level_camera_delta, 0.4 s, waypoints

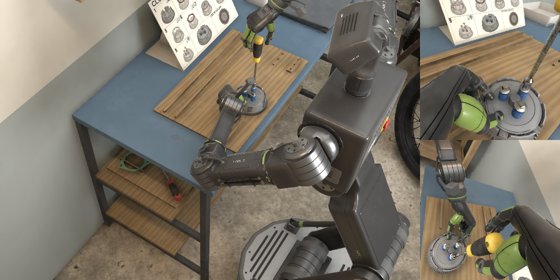R 178 1155 1348, 0 100 1, -91 0 -42, 48, tips 15 15 125, 23 79 126, 6 78 125, -10 40 66, -21 39 60. L 128 1377 1305, 51 76 39, 61 0 -79, 12, tips 18 -27 125, 16 -64 125, 7 -44 73, -10 -41 65, -21 -39 59. Base. Camera 1434, 1 78 63, 100 -1 0

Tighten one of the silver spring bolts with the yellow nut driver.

R499501501500444499481t500511500i500489500m500489500r500500500l500500500 L500508498499500499502t497499500i499497501m500500500r500500499l500500500 B500500500
